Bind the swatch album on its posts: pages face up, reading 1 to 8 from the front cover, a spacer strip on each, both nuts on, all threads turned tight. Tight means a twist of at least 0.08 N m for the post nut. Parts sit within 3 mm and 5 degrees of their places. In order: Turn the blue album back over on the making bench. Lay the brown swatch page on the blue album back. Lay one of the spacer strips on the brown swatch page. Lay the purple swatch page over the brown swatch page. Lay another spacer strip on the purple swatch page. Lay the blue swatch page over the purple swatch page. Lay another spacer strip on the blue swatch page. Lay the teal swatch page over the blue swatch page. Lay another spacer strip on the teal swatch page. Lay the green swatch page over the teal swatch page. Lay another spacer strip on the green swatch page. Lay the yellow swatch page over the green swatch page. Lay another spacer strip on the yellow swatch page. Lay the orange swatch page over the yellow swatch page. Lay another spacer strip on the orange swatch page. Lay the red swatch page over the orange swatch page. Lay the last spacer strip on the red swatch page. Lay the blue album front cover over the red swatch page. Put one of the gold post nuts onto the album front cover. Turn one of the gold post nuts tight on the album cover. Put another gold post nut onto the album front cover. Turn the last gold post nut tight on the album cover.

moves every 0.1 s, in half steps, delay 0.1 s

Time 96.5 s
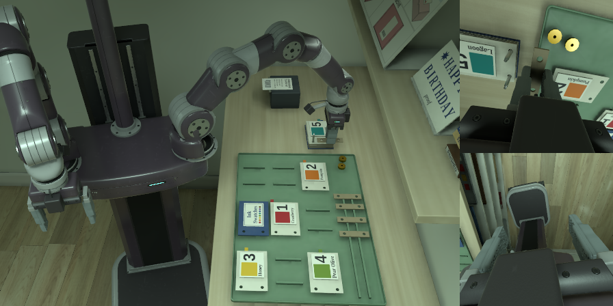C543 R405706414499600500402499481094e380617469 L578762541500600501496501400019e531657519

hold
hold
L495500515
L489502529
L484502541
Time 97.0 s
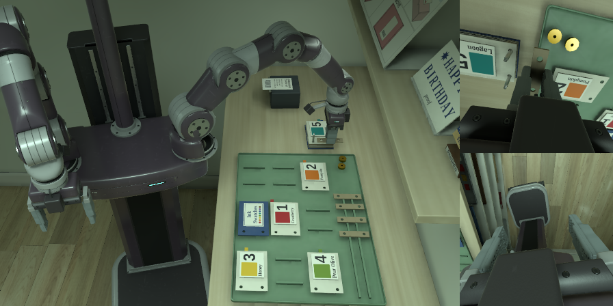C543 R405706414499600500402499481094e380617469 L577762543500600501496501400019e531658521

L485502546
L486502540
L487502530
L491502517
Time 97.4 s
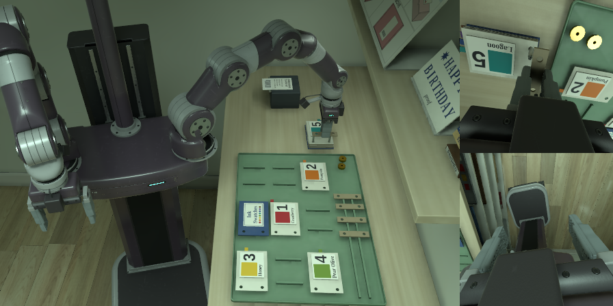C543 R405706414499600500402499481094e380617469 L574763552500600500496500400019e529659526

L496502505500498500500
L498504501
L499508498
L499514498
